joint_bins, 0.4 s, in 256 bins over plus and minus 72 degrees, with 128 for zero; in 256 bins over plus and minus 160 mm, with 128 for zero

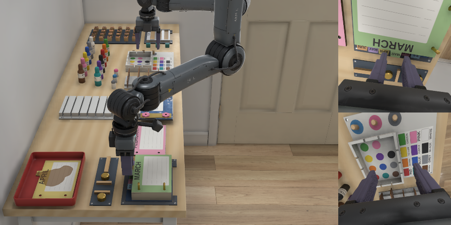R joints -22 -9 16 115 0 -93 -108, 289 -306 91, 0 4 -100, -100 0 0, 75. L joints -6 -5 36 97 10 -89 -46, 309 460 54, 0 0 -100, 0 100 0, 33. Torso joints 678. Base. Camera 184 1458 872, 1 -84 -54, -100 -1 1

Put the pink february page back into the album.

128 128 128 128 128 128 128 205 120 127 112 138 132 125 139 89 128 128 128 128
